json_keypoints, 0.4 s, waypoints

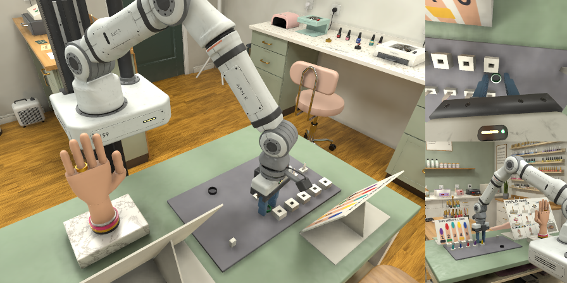R 631 223 882, 0 0 -100, 16 -99 0, 34. Base. Camera 975 -214 1478, -66 48 -58, 59 81 0
{"arm": {"points": [631.2, 222.9, 1001.7, 626.4, 250.2, 881.8, 635.1, 196.5, 881.6]}, "base": [0.0, 0.0, 0.000]}

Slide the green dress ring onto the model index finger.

{"arm": {"points": [631.1, 223.1, 1001.0, 629.1, 233.5, 881.0, 632.3, 213.5, 880.9]}}
